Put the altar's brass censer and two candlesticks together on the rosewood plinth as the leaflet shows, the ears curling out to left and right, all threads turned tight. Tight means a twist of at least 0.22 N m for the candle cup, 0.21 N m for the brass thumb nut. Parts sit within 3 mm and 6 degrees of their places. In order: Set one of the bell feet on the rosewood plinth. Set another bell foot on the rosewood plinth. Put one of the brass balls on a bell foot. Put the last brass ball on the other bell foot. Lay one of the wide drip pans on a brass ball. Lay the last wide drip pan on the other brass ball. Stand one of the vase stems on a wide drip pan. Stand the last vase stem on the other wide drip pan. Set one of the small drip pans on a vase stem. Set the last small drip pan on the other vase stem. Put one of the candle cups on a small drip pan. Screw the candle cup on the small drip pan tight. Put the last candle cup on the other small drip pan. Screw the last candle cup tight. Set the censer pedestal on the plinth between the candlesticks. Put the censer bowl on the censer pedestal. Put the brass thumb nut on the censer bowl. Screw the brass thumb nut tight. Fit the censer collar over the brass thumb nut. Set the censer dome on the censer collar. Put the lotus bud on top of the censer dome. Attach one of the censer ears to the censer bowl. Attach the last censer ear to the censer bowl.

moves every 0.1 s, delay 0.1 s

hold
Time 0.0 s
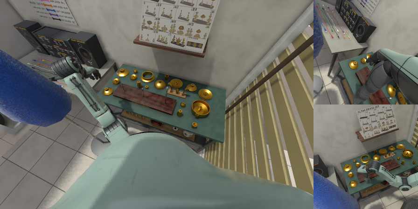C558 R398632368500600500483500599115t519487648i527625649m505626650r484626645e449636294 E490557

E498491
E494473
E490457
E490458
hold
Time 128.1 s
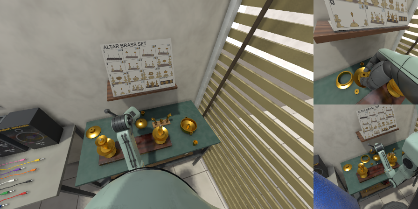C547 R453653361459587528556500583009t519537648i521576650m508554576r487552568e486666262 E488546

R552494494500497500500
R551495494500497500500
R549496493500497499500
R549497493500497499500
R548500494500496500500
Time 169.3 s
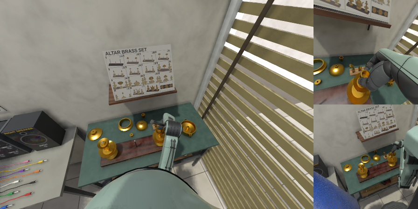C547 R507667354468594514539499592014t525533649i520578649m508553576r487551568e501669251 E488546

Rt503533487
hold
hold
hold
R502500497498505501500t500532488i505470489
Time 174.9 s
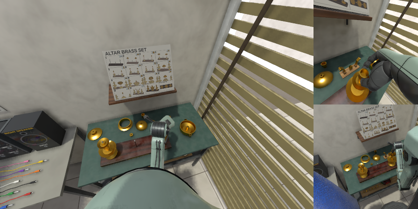C547 R507668353476594524575502567012t517535647i531580651m508553581r487549572e497669249 E488546

R499498500501517499500t510529490i496463485m500500497r500501497
R500499499500517500500t513530490i499464485m500501497
R500499499500517500500
R499499498500517499500t514531489r500501499
R499499499500516499500
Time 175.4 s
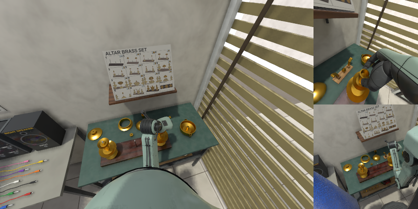C547 R507667353485594531592502539012t515535647i528580651m508554576r487551568e495669253 E488546

R500499500500510500500t515531489i498464484
hold
R501499500501501499500t516531489
Rt515532488i502465485
R500499499
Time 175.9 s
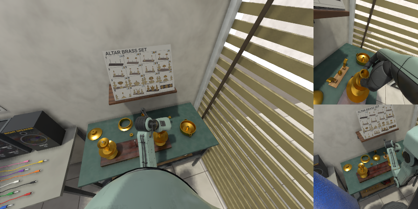C547 R507667353490594533597501525014t517534648i524580651m508554576r487551568e494668256 E488546

Rt512525492i503473491
R500499499500502500500t503510498i503491498
R500499499499503500500t498501500i501501500
Rt498500499i502501500
Ri501501500
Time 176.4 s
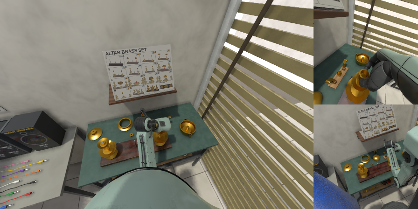C547 R507667353491594533597501524016t519532649i522581651m508554576r487551568e494668256 E488546

Rt500500499
Rt500498500i500502500
Rt501494500i499506499m500499504r500499503
Rt501493501i497506499m500498508r500498507
Rt501496501i497504500m500498509r500497508
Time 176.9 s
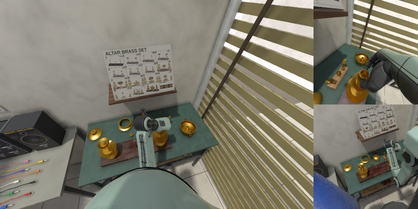C547 R507667353491594533597501523021t518529648i523584651m508553577r487551568e494668257 E488546

Ri498501500m500500507r500498507
Rt501501500i499499500m500501506r500499505
hold
R500500500500499500500r500500502
R500500500500493500500
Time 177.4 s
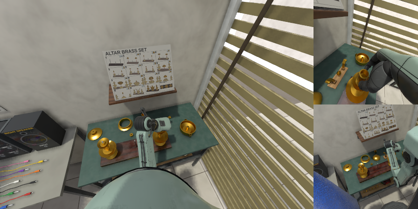C547 R507667353491594533597501523026t519525649i520588650m508552588r487548579e494668257 E488546

R501500500501486500500m500500501
R501500500501483501500
R502500500500483500500
R502499501500483500500
R501500501500482500500
